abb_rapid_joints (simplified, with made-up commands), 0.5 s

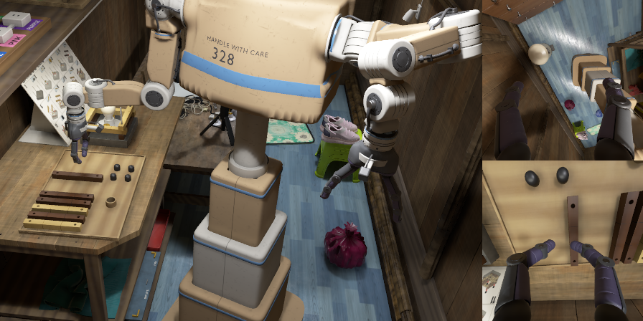R joints -1 0 74 89 -23 -89 -65, 126 -553 86, -1 0 -100, 97 26 -1, 24, tips 0 -20 145, 0 20 146. L joints 129 45 -125 92 -84 26 -140, 400 394 467, 0 0 -100, 0 -100 0, 126, tips 0 75 146, 0 -74 147. Torso joints 734. Base. Camera 1243 452 1113, -76 -29 -57, -41 91 7
T_ROB_R: MoveAbsJ [-0.7,0.4,73.5,88.6,-23.1,-88.6,-65.3], v10, fine, tool0;
T_ROB_R: g_MoveTo 23.9;
T_ROB_R: Set_thumb [0.0,-20.3,145.5];
T_ROB_R: Set_index [0.0,20.2,146.2];
T_ROB_L: MoveAbsJ [128.9,44.9,-125.1,91.9,-83.6,26.2,-140.0], v10, fine, tool0;
T_ROB_L: g_MoveTo 126.1;
T_ROB_L: Set_thumb [0.0,74.6,146.0];
T_ROB_L: Set_index [0.0,-74.0,146.6];
Set_torso [733.5];
Set_base [0.0,0.0,0.0];

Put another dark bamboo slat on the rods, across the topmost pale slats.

T_ROB_R: MoveAbsJ [-1.6,0.6,68.5,85.8,-24.5,-85.0,-66.2], v60, fine, tool0;
T_ROB_R: g_MoveTo 24.0;
T_ROB_R: Set_thumb [0.0,-19.9,145.5];
T_ROB_R: Set_index [0.0,20.3,146.2];
T_ROB_L: MoveAbsJ [128.9,45.0,-125.1,91.9,-83.6,26.2,-139.9], v10, fine, tool0;
Set_base [0.2,0.1,0.0];
